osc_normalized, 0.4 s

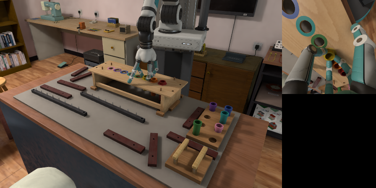R 471 -9 134, 0 0 -100, 23 97 0, 26, tips 0 -20 145, 90 -29 144, 12 18 146, -12 17 146, -96 -31 143. Base. Camera 1354 310 571, -81 -32 -50, -36 93 0

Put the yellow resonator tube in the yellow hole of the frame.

[0.003, 0.002, 0.004, 0.000, 0.000, 0.000, 0.64, -0.006, -0.126, 0.069, 0.000, 0.000, 0.000, 0.082, 0.113, 0.075, -0.082, 0.103, 0.060, 0.013, 0.006, 0.013, 0.000, 0.000, 0.000]
